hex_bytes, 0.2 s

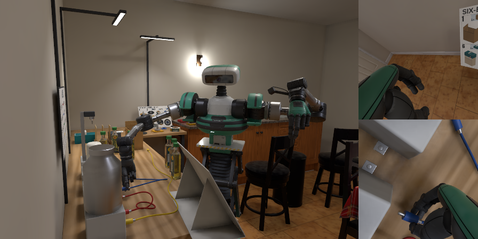R -250 493 1078, 26 71 -65, -17 70 69, 11, tips 14 31 124, 23 57 126, 7 57 125, -10 43 56, -22 42 51. L 455 192 924, 0 100 0, 33 0 94, 32, tips 15 -23 124, 24 -70 125, 6 -70 125, -10 -40 66, -22 -40 60. Base. Camera 547, 0 15 99, 100 -1 0

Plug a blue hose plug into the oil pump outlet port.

8B88027FE8057EA82DFFF800800800800800800800800800800800800800800800800800800800800800AA9800800800800800800800800800800800800800800800800800800
